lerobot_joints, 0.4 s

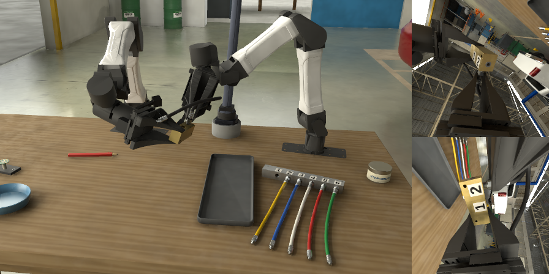R joints 15 26 91 10 30 50, 469 -18 1034, 15 94 -30, -6 31 95, 30. L joints 60 8 118 -28 158 27, 413 -4 1060, 99 15 -5, -16 93 -34, 12. Camera 1331 275 1420, -89 -23 -40, -26 97 1
{"right_j1.pos": 15.3, "right_j2.pos": 26.4, "right_j3.pos": 90.6, "right_j4.pos": 10.0, "right_j5.pos": 29.8, "right_j6.pos": 50.5, "right_grip.pos": 40, "left_j1.pos": 59.7, "left_j2.pos": 8.4, "left_j3.pos": 117.6, "left_j4.pos": -27.9, "left_j5.pos": 158.4, "left_j6.pos": 27.2, "left_grip.pos": 16}

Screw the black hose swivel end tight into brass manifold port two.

{"right_j1.pos": 15.2, "right_j2.pos": 26.4, "right_j3.pos": 90.6, "right_j4.pos": 10.0, "right_j5.pos": 29.8, "right_j6.pos": 50.4, "right_grip.pos": 25, "left_j1.pos": 59.9, "left_j2.pos": 9.0, "left_j3.pos": 118.0, "left_j4.pos": -30.1, "left_j5.pos": 159.0, "left_j6.pos": 26.4, "left_grip.pos": 10}
